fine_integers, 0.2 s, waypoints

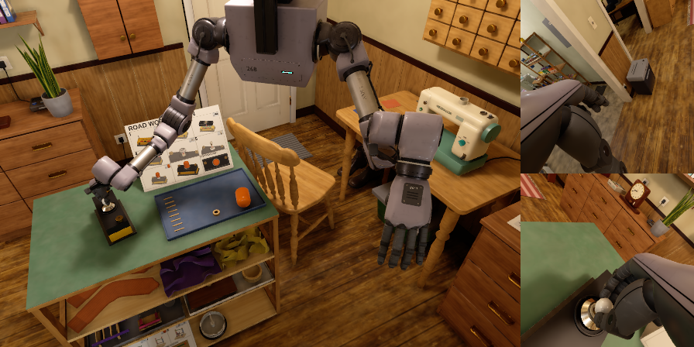R 420 -579 126, 1 0 -100, -34 -94 -1, 19, tips 16 30 124, 22 64 124, 5 64 125, -12 43 55, -28 40 51. L 593 425 471, 0 0 -100, -100 0 0, 96, tips 15 12 123, 26 -105 124, 5 -106 125, -16 -106 122, -40 -102 103. Base. Camera 1105 357 1050, -71 -29 -65, -34 94 -5
42041,-57917,12616,-30871,5456,-149,1894,1561,3002,12396,2203,6428,12429,500,6364,12454,-1178,4286,5533,-2770,3994,5090,59275,42486,47057,-22202,22193,6,9600,1502,1200,12308,2592,-10545,12443,500,-10621,12529,-1612,-10634,12168,-3973,-10203,10318,0,0,0

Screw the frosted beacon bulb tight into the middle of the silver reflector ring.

41838,-58041,12616,-28566,13032,-40,388,1642,4184,11989,2211,5937,12290,500,5803,12287,-1157,4207,5597,-2726,3912,5156,59217,42448,47003,-22215,22215,-12,9600,1500,1196,12309,2592,-10542,12444,500,-10618,12530,-1612,-10634,12168,-3972,-10202,10319,14,-5,-3
